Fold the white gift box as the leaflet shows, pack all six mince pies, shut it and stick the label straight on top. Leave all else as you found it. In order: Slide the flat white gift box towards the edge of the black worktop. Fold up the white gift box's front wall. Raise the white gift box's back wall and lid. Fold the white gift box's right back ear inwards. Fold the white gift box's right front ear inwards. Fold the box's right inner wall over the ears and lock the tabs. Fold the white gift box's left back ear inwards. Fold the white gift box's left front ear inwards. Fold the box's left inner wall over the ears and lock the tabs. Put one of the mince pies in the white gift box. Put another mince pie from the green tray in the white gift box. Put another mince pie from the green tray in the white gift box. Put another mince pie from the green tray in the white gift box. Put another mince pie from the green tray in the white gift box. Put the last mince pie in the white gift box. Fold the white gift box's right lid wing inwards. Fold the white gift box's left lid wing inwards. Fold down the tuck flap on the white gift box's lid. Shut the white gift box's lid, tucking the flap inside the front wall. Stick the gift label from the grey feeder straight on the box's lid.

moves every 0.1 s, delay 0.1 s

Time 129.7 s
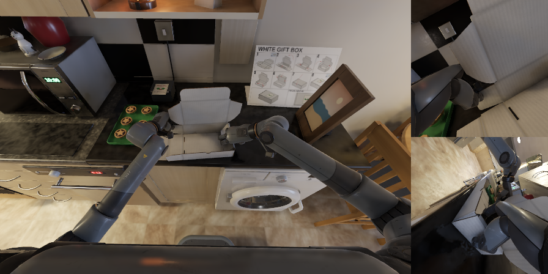C552 R525638349485589543401486493027t516526622i526570624m506569624r486543557e609592261 L461633368525591533502534406000t515456621i524443626m506443626r486457556e416617248 E501552

Rt501499501i500502501m500502501r500497510
Rt501502500i500500501m500501500r500497509
Rt501506500i500498500m500499500r500499504
Rr500500497
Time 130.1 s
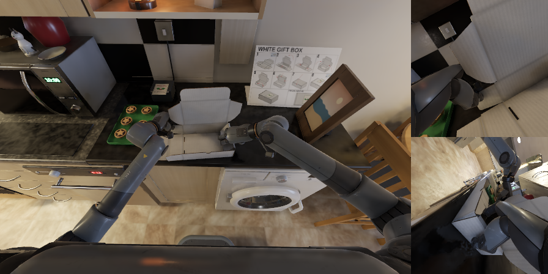C552 R524638349485589542401486493029t517525623i526571625m506569624r487540565e609592261 L461633368525591533502534406000t515456621i524443626m506443626r486457556e416617248 E501552

Rt500504499r500500497 L500503500
Rt500503500i500498500r500500497 L500505500
Rt500501500i500499500r500501498 L500507500t507473486m500517491
Rm500501500r500501500 L501508500
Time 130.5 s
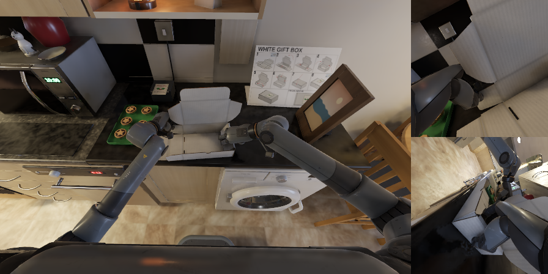C552 R524638349485589543401486493027t516526623i526571625m506568624r487541561e609592261 L461633368525591533501534406000t515456621i524443626m506443626r486457556e416617248 E501552

Rt500501500r500500502 L501508499
Ri500500499 L501509497
Rt501500500r500500502 L501509495
Rr500500502 L501509494
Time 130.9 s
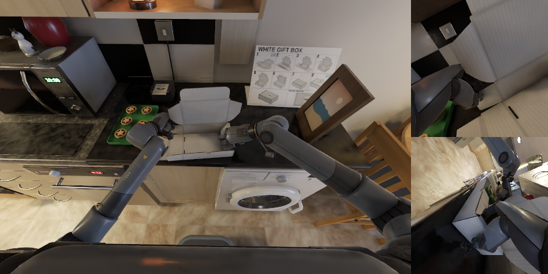C552 R524638349485589543401486493029t516525624i526571624m506569624r487541562e609592262 L461633368525591534502535406000t515455621i524443626m506443626r486457556e417617247 E501552

Ri500500501r500500502 L502510494
Rt500501500i500499501 L502510495
Rt500502499
hold
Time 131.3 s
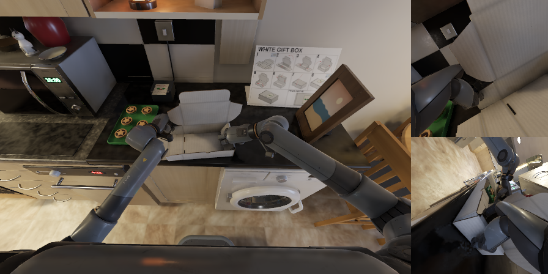C552 R524638349485589543401486493030t517524624i526572625m506569624r487541564e609592262 L461633366525591534502535406000t516455621i524442627m506443626r486457556e417617245 E501552

Rt500501500
hold
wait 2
R503501501493497504500
R504500500487495508500t500500499i500499500
